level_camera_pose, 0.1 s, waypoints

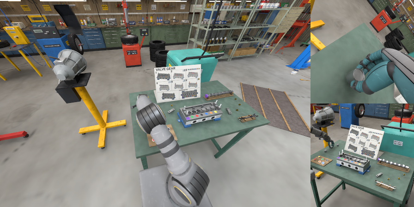R -117 628 592, 0 100 0, -25 0 97, 22, tips 13 22 104, 20 57 105, 5 55 105. Base. Camera 653, 0 70 72, 100 0 0
R471657398500600500475500597022t500500500i500500500m500500500 B500500500

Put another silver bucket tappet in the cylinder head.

R473644397500600500476500597008t501515496i499493498m500492497 B500501500
